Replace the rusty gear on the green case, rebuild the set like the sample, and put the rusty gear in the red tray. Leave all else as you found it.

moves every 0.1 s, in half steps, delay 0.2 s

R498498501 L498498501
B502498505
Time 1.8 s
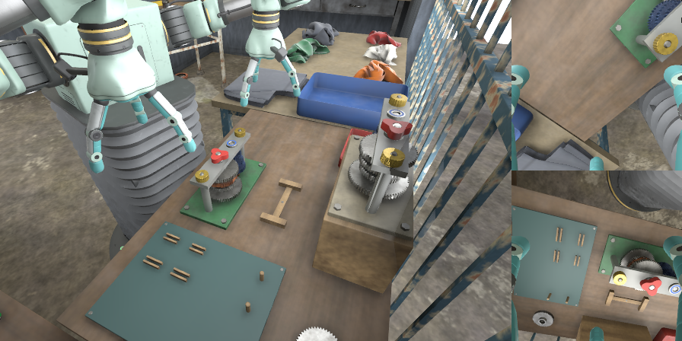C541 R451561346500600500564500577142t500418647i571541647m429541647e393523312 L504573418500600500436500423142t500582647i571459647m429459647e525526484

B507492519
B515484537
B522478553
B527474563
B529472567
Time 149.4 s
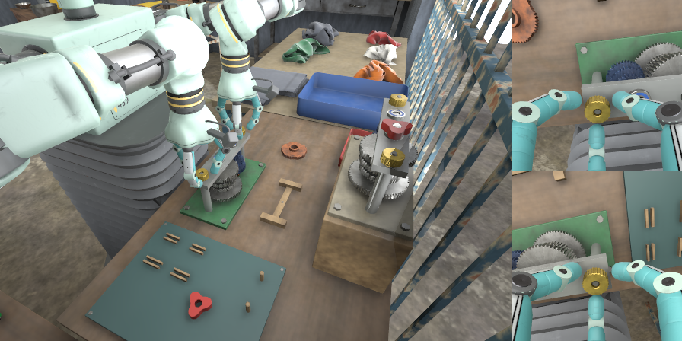C541 R470587355500600500421500439037t500473646i523513646m476513647e439521292 L488587396500600500521500402038t500527647i523487647m477487646e518528459

R499498503500358500500 L498498501500358500500
R498498501500358500500e497478508 L498498501500360500500e504538494
R498498501500358500500 L496498501500358500500
R498498501500360500500 L496498501500358500500
R499498503500360500500 L499498503500358500500
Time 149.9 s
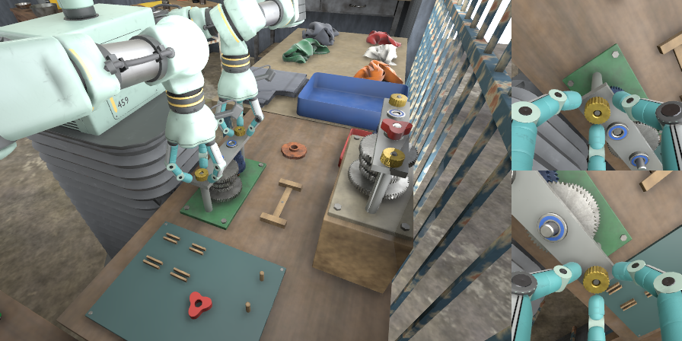C541 R470587355500600500519500402038t500473646i523513646m476513647e438517294 L488587396500600500597500474038t500527647i523487647m477487646e519536458

R499498503500358500500 L498498501500360500500
R498496501500358500500 L498498501500360500500
R498496501500358500500 L498498501500358500500
R498500501500358500500 L498500501500358500500e501550485
R499502503500366500500t500504500i497498500m504498500 L498502501500366500500t500495500i496502500m503501501
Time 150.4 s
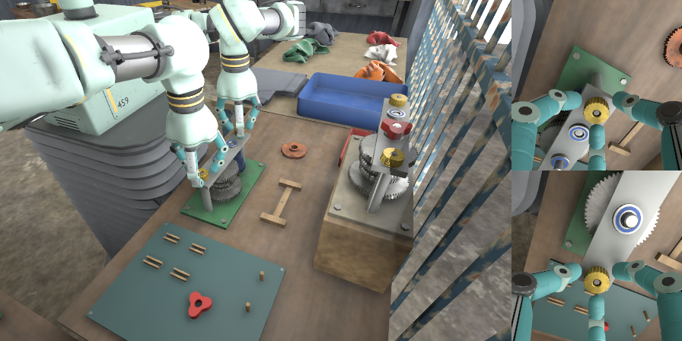C541 R470587355500600500596500472038t500473646i523513646m476513647e437514294 L488587396500600500567500574038t500527647i523487647m477487646e519543456

R499502503500408500500t500511500i491495500m510495500 L499502503500408500500t500489500i490505500m509505501
R498502501498454501500t500503499i496497499m505498499 L499502503500454500500t500495498i495503498m504502498
Rt500502500i498499500m502499500 Lt500497500i498501500m503502500
Rt500502499i498499499m502499499 Lt500496498i496502498m504503498
Rt500507498i492495497m508495497 Lt500491497i489506496m511507496
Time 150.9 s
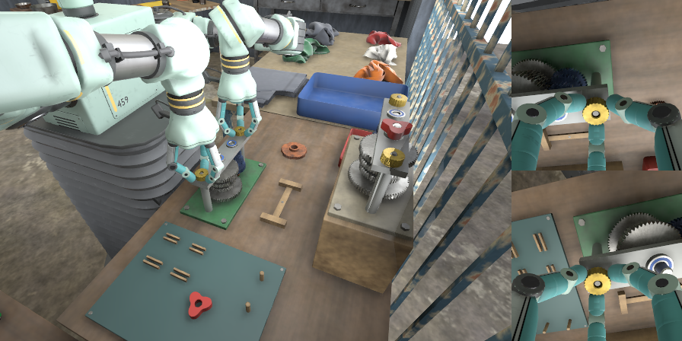C541 R470588355500600500590500544026t500479646i519511647m482510646e437513295 L488588396500600500499500600026t500520646i519489647m482489646e519550454

Rt500511496i487492494m513492494 Lt500487495i484509492m516509492
Rt500509496m511493494 Lt500490496i487507494m513507494
Rm511494495
Rt500508497
R497496503
L497498503
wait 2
R497496503500550500500 L497498503500550500500
R499498503500598500500 L497498503500598500500
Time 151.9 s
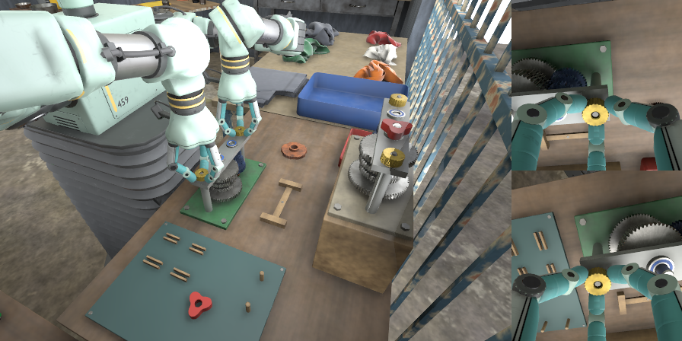C541 R470588355500600500590500544023t500481646i518511646m484509646e437512295 L488588396500600500499500600023t500518646i517490646m483490646e519550454

R499498503499634498500 L499498503500634500500
R499498503499640498500t500510496i487492494m513493494e501512497 L497498503500640500500i488509494m514507493
R499498503499642498500t500511495i485492493m514492493 L497498503500642500500t500489495i487510493m516507492
R499498503502642499500t500513494i483491491m515492491 L497498503500642500500t500488495i486511492m518508491
R499496503502642499500m515492492 L497498503500642500500t500487494i485511492m519508490
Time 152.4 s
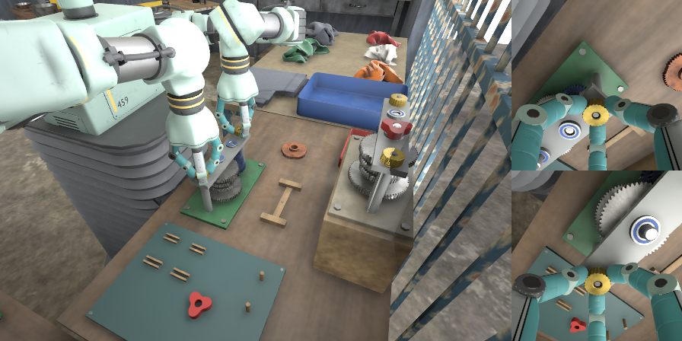C541 R470588355500600499590500456022t500481646i518510646m484509646e438515295 L488588396500600500578500562022t500518646i516489646m482491647e519542457

R499496503499642498500 L497498503502642499500
R499498503499642498500i484491492 L497498503502642499500
R501498502499642498500 L498498505500642500500
R501498502500642500500 L498498505500642500500
R501498502500642500500 L498498505500642500500
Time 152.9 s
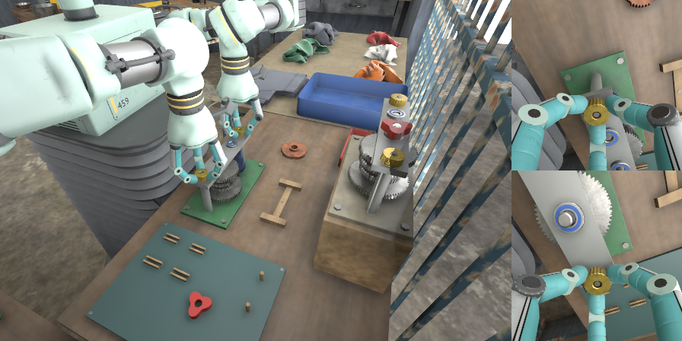C541 R469588355500600500502500400022t500481646i518510646m484509646e438519293 L488588396500600500591500458022t500519646i516490646m482491646e518533458

R500496500500642500500 L498498505502642499500i486510492m519506491
R500498500500642500500e503514497 L498498505502642499500
R500498500500642500500 L498498505500642500500
R500498500498642501500 L498498505500642500500
R498498501498642501500 L498498505500642500500
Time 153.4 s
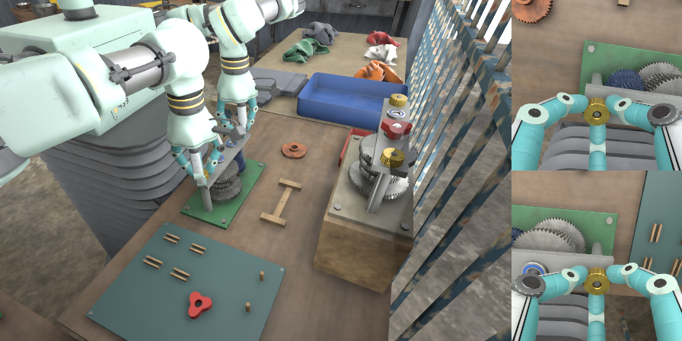C541 R470588355500600501418500443022t500481646i517510646m484509646e439522292 L488588396500600500515500401022t500519647i517491646m483491646e517527459

R498498501498642501500 L500498504502642499500
R498498501500642500500 L500498504502642499500
R497498499500642500500 L500498504500642500500
R497498499500642500500 L500498504500642500500
R496498501498642501500 L500498504500642500500i483509491m516507492
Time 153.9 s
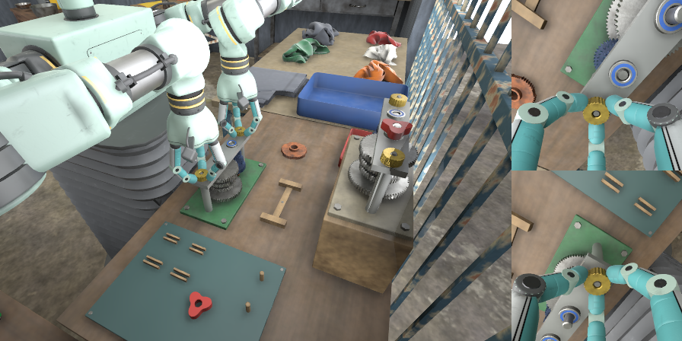C541 R470588355500600500418500557022t500481646i517510646m484509646e440528291 L487588396500600500412500452022t500519647i518492646m484490646e515520460

R496498501498642501500 L500498504500642500500
R496498501500642500500t500509496i488493494m512493494 L499498503500642500500t500489495i486506493m512506494
R496498501500642500500t500503498i496498498m504498498 L499498503500642500500t500497498i495502498m504502498
R496496501500626500500t500499500i501500500m499500500 L499498503499626498500t500501500i501500500m499500500
R497494503500544500500t500498500i502501500m498501500 L499494503499544498500t500503500i502500500m499499500
